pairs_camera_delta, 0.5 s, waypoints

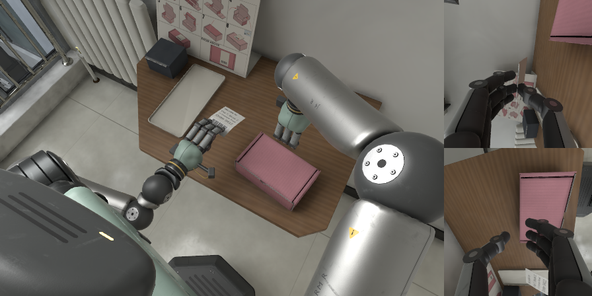R 195 -44 830, 12 38 92, -59 77 -25, 27, tips 0 -23 145, 23 21 146, 0 21 147, -23 21 147. L -24 -51 873, 60 -68 42, 0 53 85, 0, tips 0 6 143, 23 -13 147, 0 -7 143, -23 -13 146. Base. Camera 913, -6 -47 -88

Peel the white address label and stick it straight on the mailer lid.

R: position x=+0 y=+0 z=+1 grip=-1 thumb thumb_x=+0 thumb_y=+0 thumb_z=+0 index index_x=+0 index_y=+0 index_z=-1 middle middle_x=+0 middle_y=+0 middle_z=+0 ring ring_x=+0 ring_y=+0 ring_z=+0 | L: position x=+104 y=+71 z=-32 rotation rx=-0.8 ry=+0.9 rz=+2.8 thumb thumb_x=+0 thumb_y=-6 thumb_z=-3 index index_x=+0 index_y=+0 index_z=+0 middle middle_x=+0 middle_y=+5 middle_z=-2 ring ring_x=+0 ring_y=+0 ring_z=+0 | base forward=+0 left=+0 turn_left=+0.0
